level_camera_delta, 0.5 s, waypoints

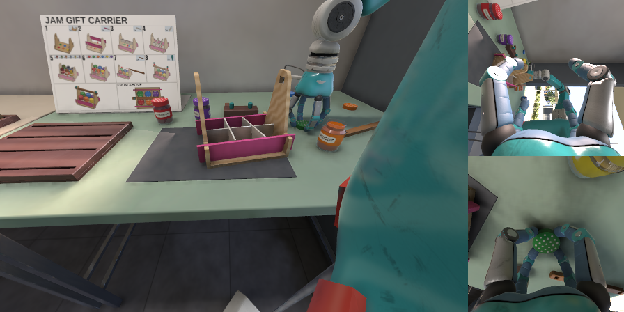R 191 188 394, 0 100 0, 100 0 0, 39, tips 0 -26 123, 26 0 124, 0 27 123, -26 0 124. L -222 -31 133, 51 1 86, -61 -70 37, 91, tips 0 52 123, 52 0 123, 0 -52 123, -53 0 123. Base. Head -49 38. Camera 184, 0 61 79, 100 0 0

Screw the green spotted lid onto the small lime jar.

R503490503499500499481t500534477i455500463m500455463r544500464 L500500500500501500499t500500500i500500500m500500500r500500500 B500500500
